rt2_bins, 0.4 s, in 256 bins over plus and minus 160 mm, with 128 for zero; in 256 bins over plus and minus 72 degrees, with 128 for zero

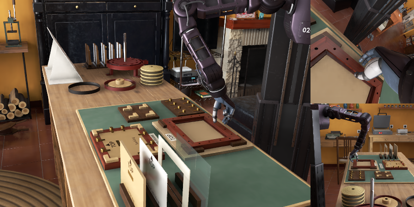R 181 -309 65, 13 -17 -98, -49 84 -21, 30, tips 13 19 105, 20 62 106, 5 60 105, -8 34 55, -18 33 50. Base. Camera 1377 -367 568, -92 -15 -35, -17 99 2

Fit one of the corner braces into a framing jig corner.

0 133 120 134 128 128 118 202 128 132 127 128 126 128 128 126 128 128 128 128 128 128 128 128 128 128
